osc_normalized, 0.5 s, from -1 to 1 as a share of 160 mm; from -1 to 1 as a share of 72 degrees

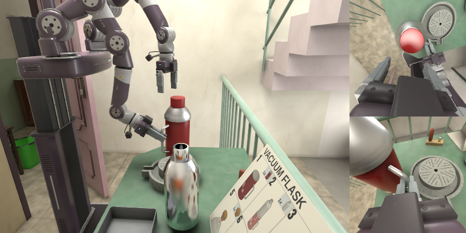R 421 -149 137, 83 -2 -56, -3 -100 -1, 12. L 442 -47 336, 0 0 -100, -52 -85 0, 90. Base. Camera 520 -1014 539, -5 94 -33, 100 4 -2

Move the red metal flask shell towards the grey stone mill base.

[0.000, 0.000, 0.000, 0.000, 0.000, 0.000, 1.00, 0.144, -0.091, -0.041, 0.000, 0.000, 0.000, -0.91, 0.000, 0.000, 0.000]
